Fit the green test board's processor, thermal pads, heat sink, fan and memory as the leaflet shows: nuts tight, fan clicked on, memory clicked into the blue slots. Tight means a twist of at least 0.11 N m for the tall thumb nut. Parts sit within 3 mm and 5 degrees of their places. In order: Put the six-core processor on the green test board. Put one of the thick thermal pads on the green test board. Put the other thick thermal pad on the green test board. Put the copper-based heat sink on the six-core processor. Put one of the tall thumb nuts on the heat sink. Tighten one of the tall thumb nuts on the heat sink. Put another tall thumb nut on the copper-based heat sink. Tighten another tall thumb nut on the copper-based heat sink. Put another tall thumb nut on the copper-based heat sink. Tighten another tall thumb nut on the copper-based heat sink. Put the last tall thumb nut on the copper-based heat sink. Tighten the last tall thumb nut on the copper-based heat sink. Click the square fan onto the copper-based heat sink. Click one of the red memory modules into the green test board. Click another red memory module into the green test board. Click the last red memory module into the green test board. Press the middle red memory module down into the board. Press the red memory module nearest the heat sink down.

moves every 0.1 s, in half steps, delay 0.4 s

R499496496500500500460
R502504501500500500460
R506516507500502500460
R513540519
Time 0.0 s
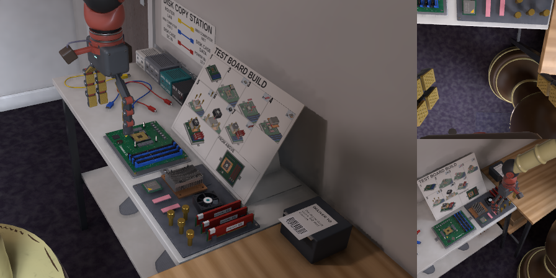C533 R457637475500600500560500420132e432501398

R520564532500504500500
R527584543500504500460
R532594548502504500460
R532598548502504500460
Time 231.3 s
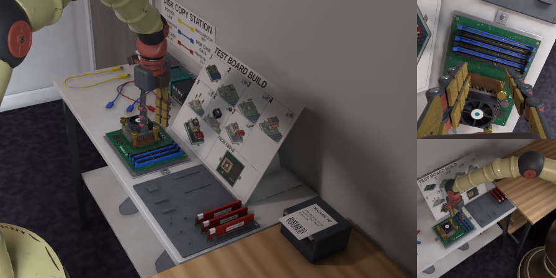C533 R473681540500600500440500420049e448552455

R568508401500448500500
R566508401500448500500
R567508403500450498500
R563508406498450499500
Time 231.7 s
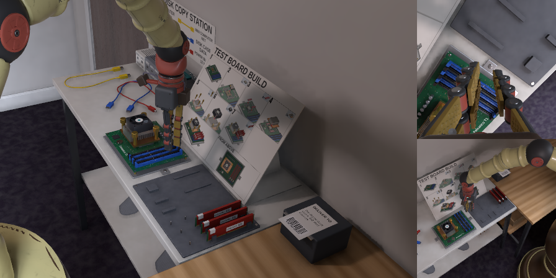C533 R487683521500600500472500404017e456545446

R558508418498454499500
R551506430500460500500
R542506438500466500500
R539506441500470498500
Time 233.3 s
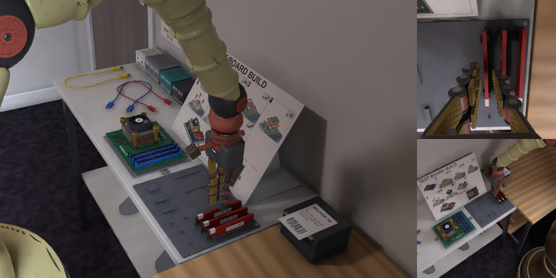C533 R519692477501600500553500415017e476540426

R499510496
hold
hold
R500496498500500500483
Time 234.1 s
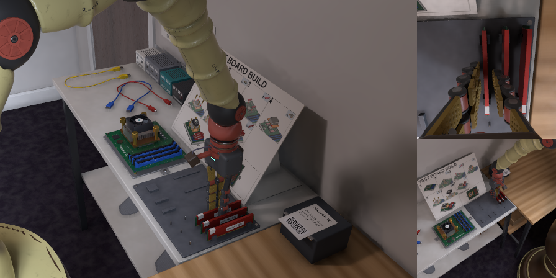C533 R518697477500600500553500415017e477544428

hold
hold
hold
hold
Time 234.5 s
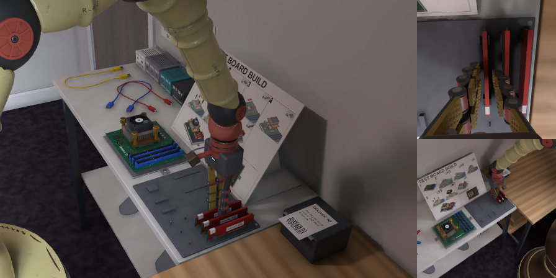C533 R519697477500600500553500415016e477544428

hold
hold
hold
R499478496
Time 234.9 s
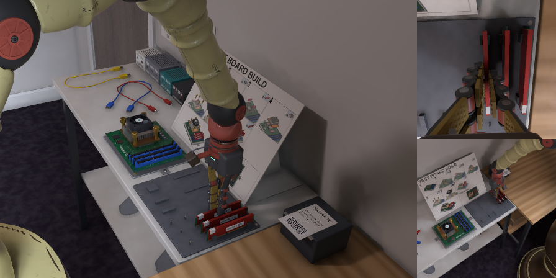C533 R519697477500600500553500415005e477544428

R498460499
R495456505
R487468514
R476480529
R466484545
R452490563
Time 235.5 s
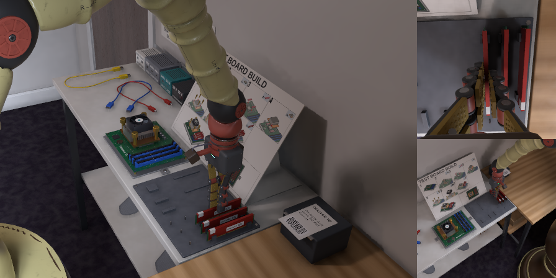C533 R518694477501600500553500415005e476541427

R442490574
R434490584
R431490589
R428490592
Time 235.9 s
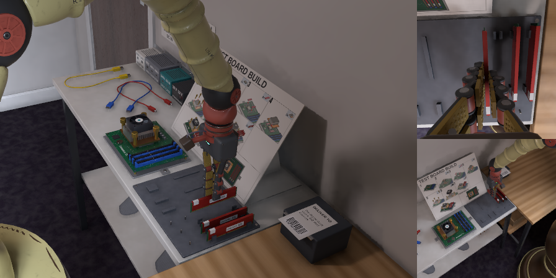C533 R514690482500600500553499415005e472539429

R428490592
R428490592
R431490589
R438490581
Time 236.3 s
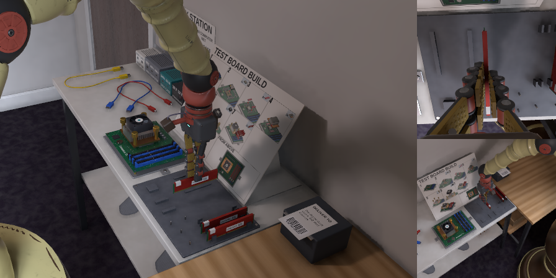C533 R502689499501600499553499415005e465542437

R445492569
R453494559
R458496554
R459498551
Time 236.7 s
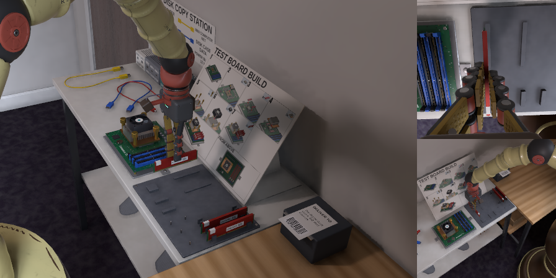C533 R487687518501600499553499415005e456547446

R462502546502500501500
R471506534
R484508520
R493506506
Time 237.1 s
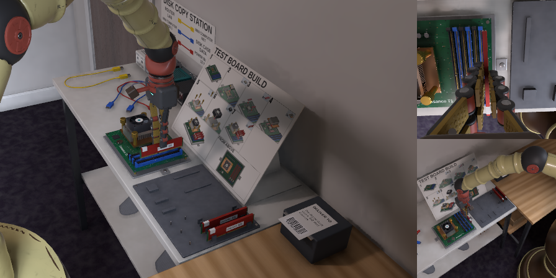C533 R477687532501600499553499415005e451552453

hold
R499498496
hold
hold
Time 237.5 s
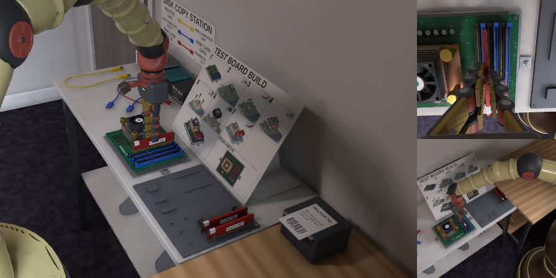C533 R471689539500600500553500415005e448557457

hold
R497498497500502500500
R497502497
R497506497
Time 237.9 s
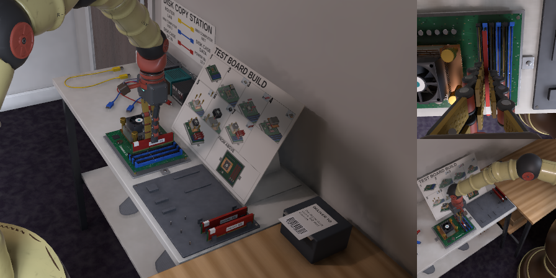C533 R471689540500600500553500415005e448557457

R499508496
R499508496
R499508496
R499510496
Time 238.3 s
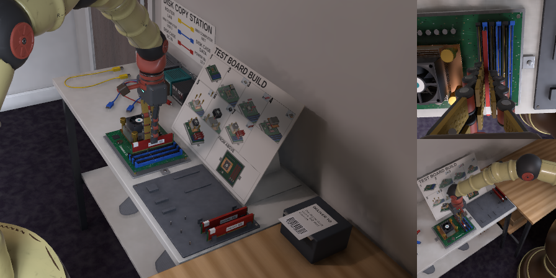C533 R471690540500600500552500415005e448558457

R499512496
R499514494
R499516494
R498520492
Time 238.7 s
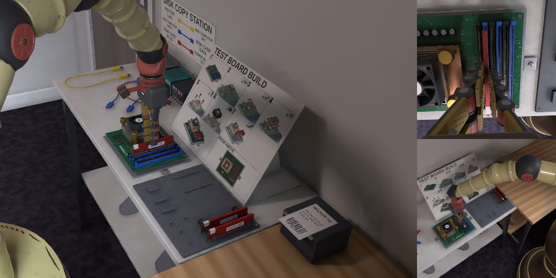C533 R471692540500600500552500415005e448559458

R498522490
R498528490
R497530488
hold
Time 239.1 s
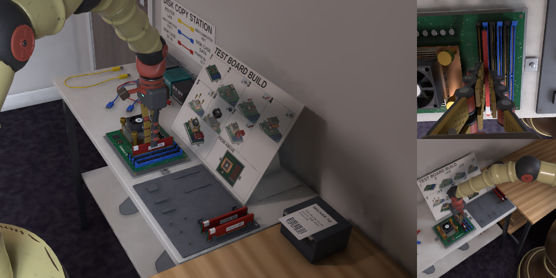C533 R471693540500600501552501415005e448560458

hold
hold
R500528490
R500522490
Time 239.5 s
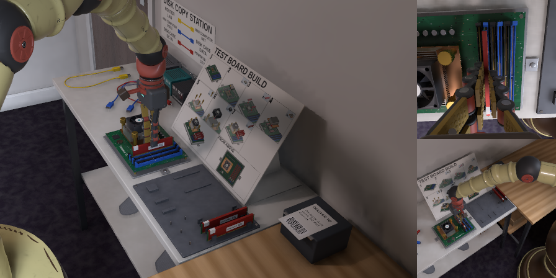C533 R471693540500600501552501415005e448561458

R500518492
R500512492
R501508494
R501502494
R501500494
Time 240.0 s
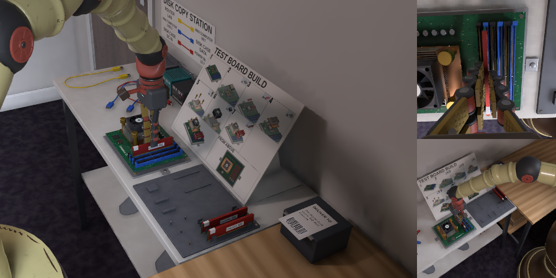C533 R471693540500600501552501415005e448561459

R501498494500500500500
hold
hold
hold
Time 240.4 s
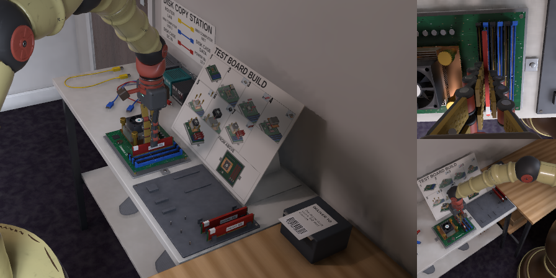C533 R471693540500600501552500415005e448560458

R501492496
R501488496
R501482496
R501478496
R499474496
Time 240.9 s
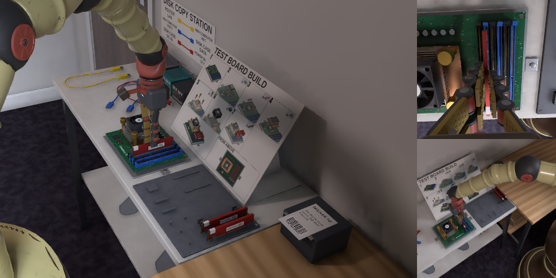C533 R471693540500600501552501415005e448560458

R499474496
R499482496
R499490496
hold
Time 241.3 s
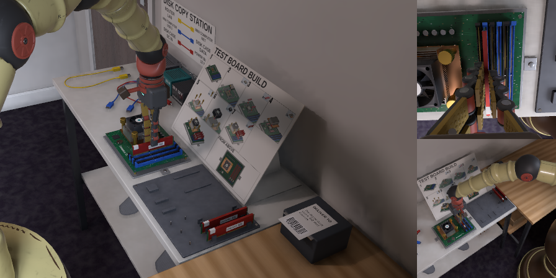C533 R471692540500600500552500415005e448558457

R500494498
hold
hold
hold
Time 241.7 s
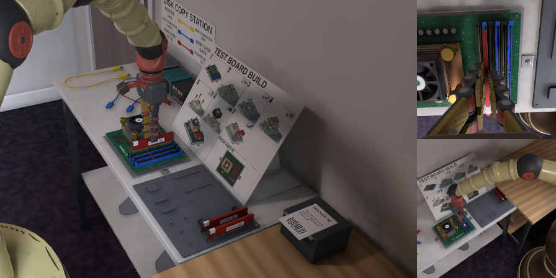C533 R471689539500600500552500415005e447557457

R500498498
R500502498
R500506498501500498500
R499508496
R499508496
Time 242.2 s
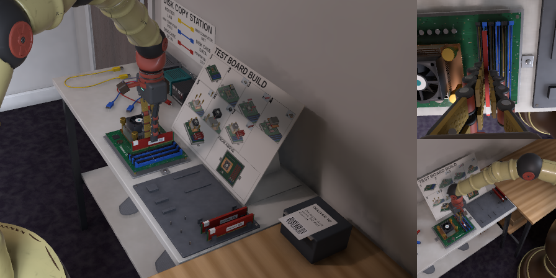C533 R471688540500600500552500415005e447556457

R499508496
R501508498
R501508498
R501510498
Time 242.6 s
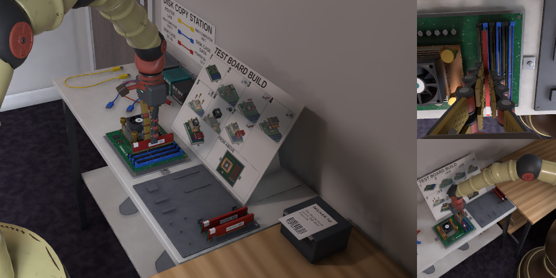C533 R471690540501600501552500415005e447557457

R501514498
R501514496
R501516496500500500500
R501520494
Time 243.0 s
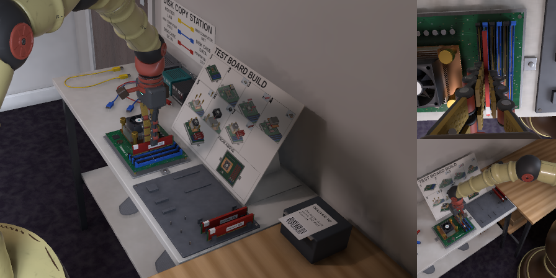C533 R471692540501600501552500415005e447559458

R501524494
R500528492
R498532490
hold
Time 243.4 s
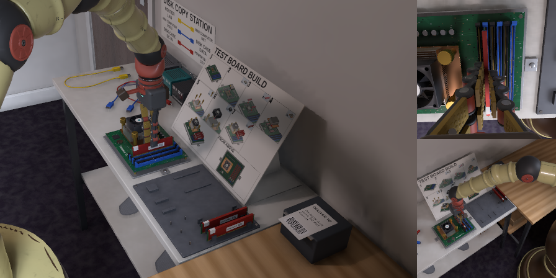C533 R471693540501600501553500415005e448560458

R500534490
hold
hold
R498520490
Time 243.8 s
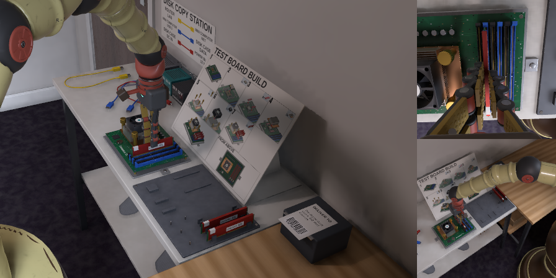C533 R471693540501600501552501415005e448561458

R498516492
R499510494
R499506494
R499500496
R499496496
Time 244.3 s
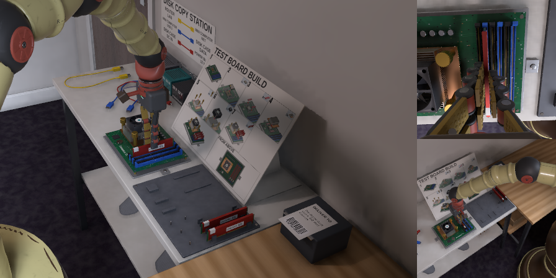C533 R471695540501600501553500415005e448561459

R499490496
R500488498
hold
hold
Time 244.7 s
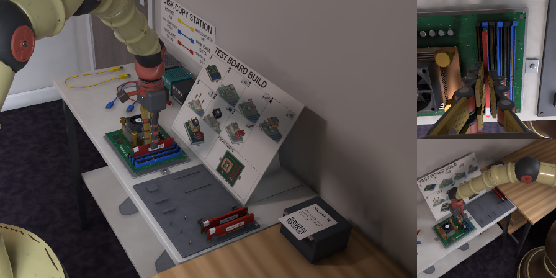C533 R471695540501600501552500415005e447561458

R499494494
hold
hold
hold
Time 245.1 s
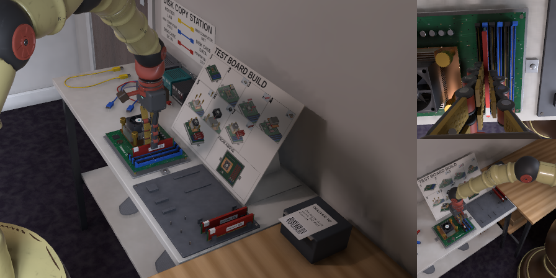C533 R471695540501600501553500415005e447560458

R499494496500500500510
R499494496500500500507
hold
hold
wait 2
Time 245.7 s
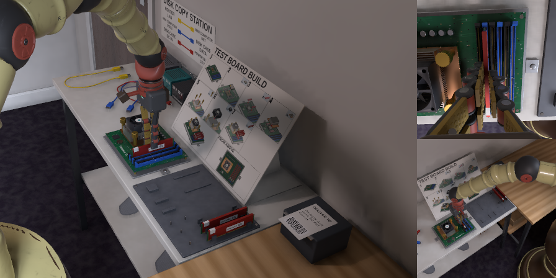C533 R471695540501600501553500415005e447560458

R500492498
R500476498
R501462496
R504458491
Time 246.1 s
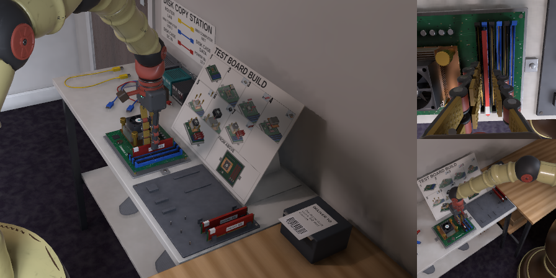C533 R471694539501600501553500415014e447560458

R515466476
R532474455
R547482433
R558490418
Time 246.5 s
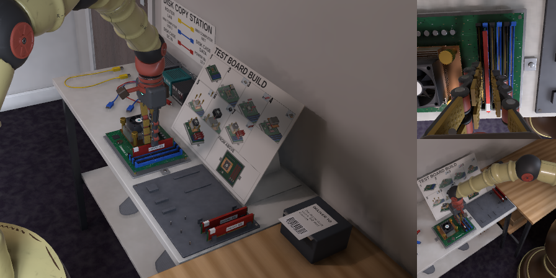C533 R471691540501600501553500415013e447557457

R562496410498500500500
R568502407
R571504402
R572502400
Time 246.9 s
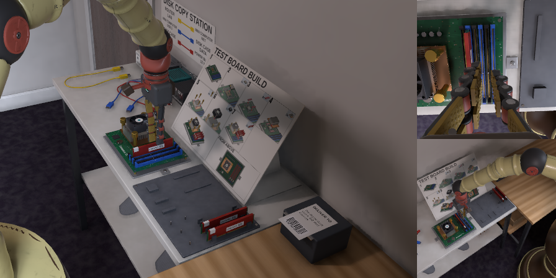C533 R477686532501600501553500415013e450550452

R572502400
R572500400
R572502400
R571502402
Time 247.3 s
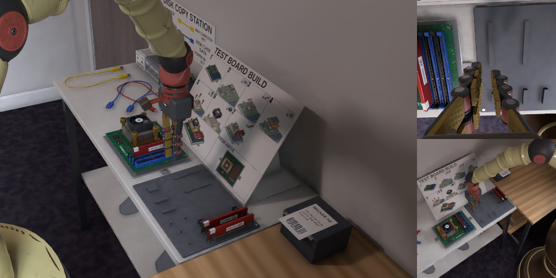C533 R490687514501600501553500415013e458544444

R566504408498500500500
R558502418
R551502430
R543506440
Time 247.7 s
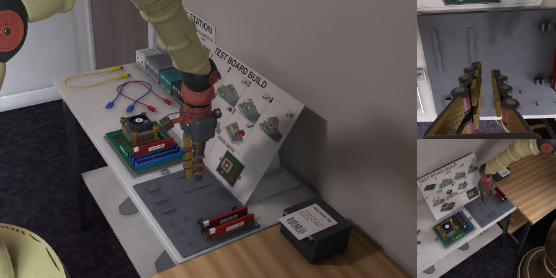C533 R505687494501600501553501415013e466540434

R533510451
R522512466
R512512481
hold
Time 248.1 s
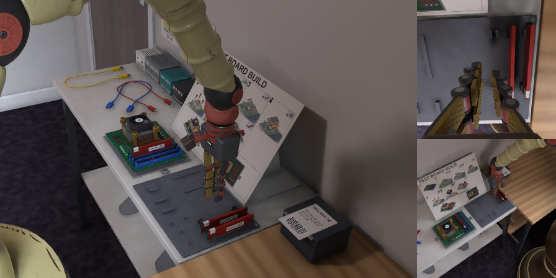C533 R517689478500600501553501415013e474538426

hold
R500496498
hold
hold
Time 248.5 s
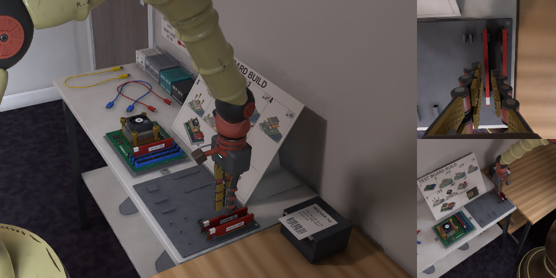C533 R522692471500600500553500415013e478539423

R500506498
R498518499
R498524499
R498522499
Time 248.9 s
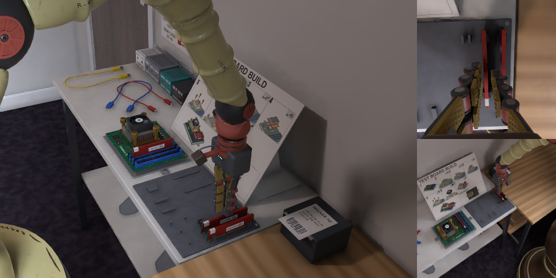C533 R522692471500600500553500415013e478539423

R500512498
hold
hold
R499496496500500500487
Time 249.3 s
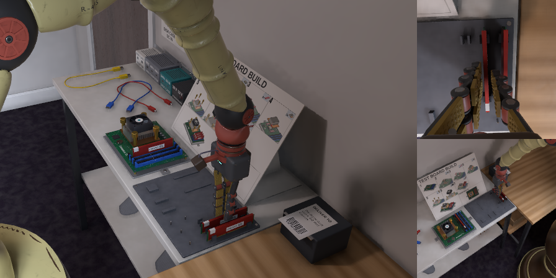C533 R522696471500600500553500415013e479542424

hold
R500498498
hold
hold
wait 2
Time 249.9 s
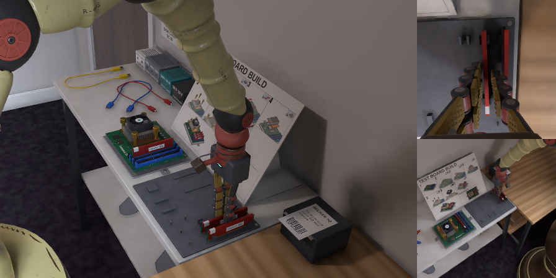C533 R522697471500600500553500415013e479543425

hold
hold
hold
R500478498
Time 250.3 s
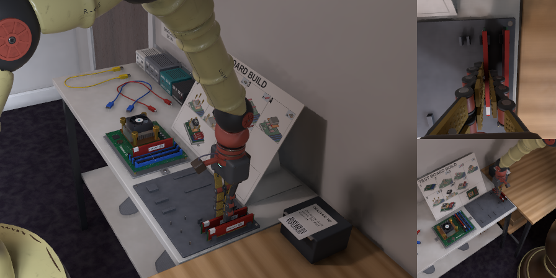C533 R522698471500600500553500415006e479543425

R498460499
R493454506
R485466514
R477480530
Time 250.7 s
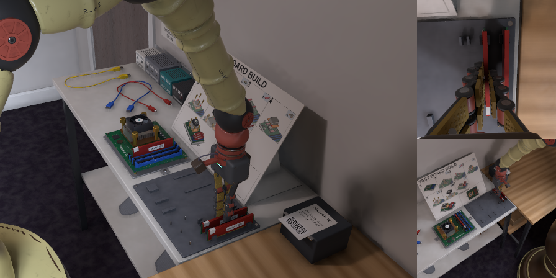C533 R522698471500600500553500415005e479543425

R466486547
R452490563
R440490574
R432490585
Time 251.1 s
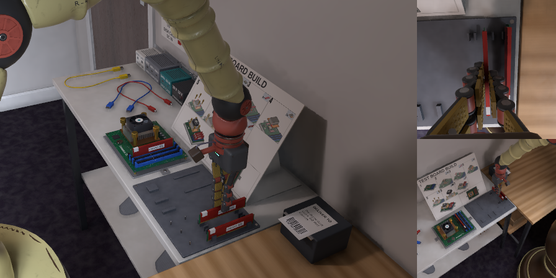C533 R520690473501600500553500415005e477539424

R428490592
R426490594
R426490594
R428490594
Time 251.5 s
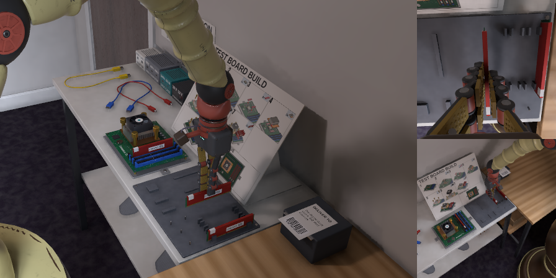C533 R510689487501600499553499415005e471539430

R430490593
R434492584
R442492574502500501500
R451492561
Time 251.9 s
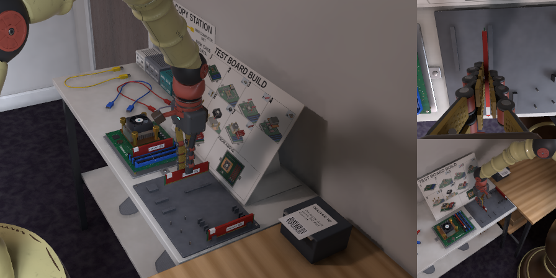C533 R496688506501600499553499415005e462543439

R458494554
R459498551
R460504547
R472506536
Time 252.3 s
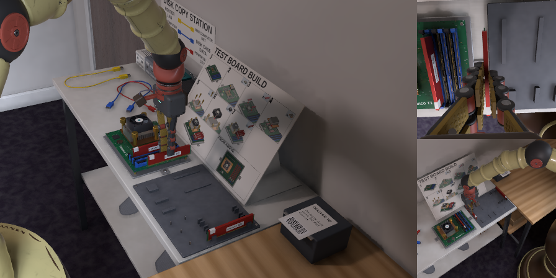C533 R483687523500600499553499415005e455548448

R482508521
R493506506
hold
R499498496
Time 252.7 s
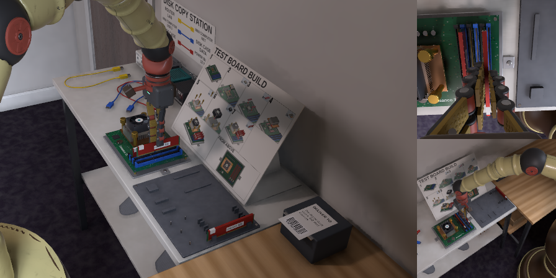C533 R475688534500600500553499415005e450553453

hold
hold
hold
R501498496
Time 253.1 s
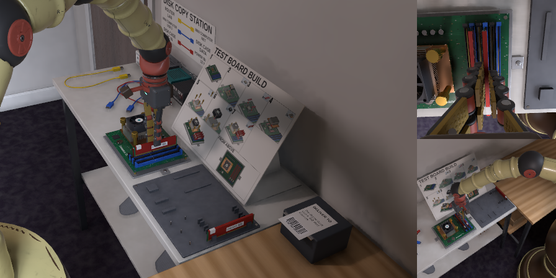C533 R474689535500600500553500415005e449555455

R501502496
R501506496
R500508498
R500508498
R499508496
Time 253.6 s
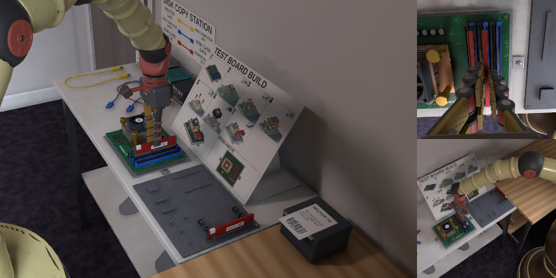C533 R473690536500600500553500415005e449555455

R499510496
R499512496
R499516496
R499514494
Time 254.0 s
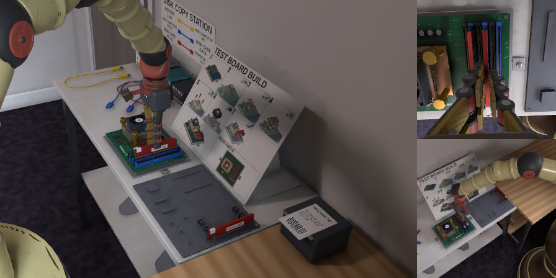C533 R474692535500600500553500415005e449557456

R499518494
R498522492
R498526490
R498530490
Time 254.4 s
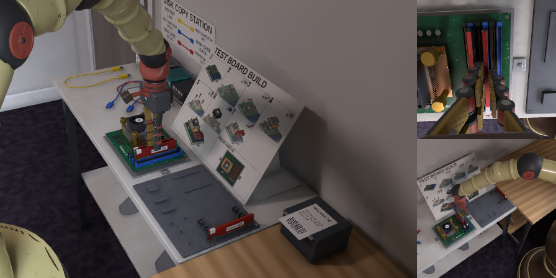C533 R473693535500600500553500415005e449558456

hold
hold
hold
R500528490
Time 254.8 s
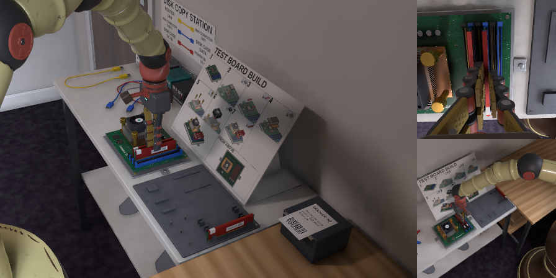C533 R473693535500600501553500415005e449559456

R500524490
R500518492
R501514494
R501508494
